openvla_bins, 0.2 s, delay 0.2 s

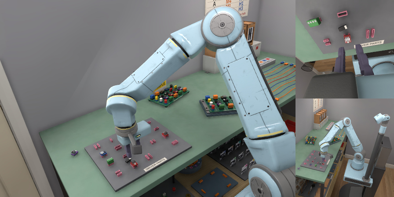R -57 177 756, 9 87 48, 82 -34 47, 23. Base. Camera 577, -8 -88 -47

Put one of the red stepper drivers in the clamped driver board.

128 128 128 128 129 127 81 128 128 128
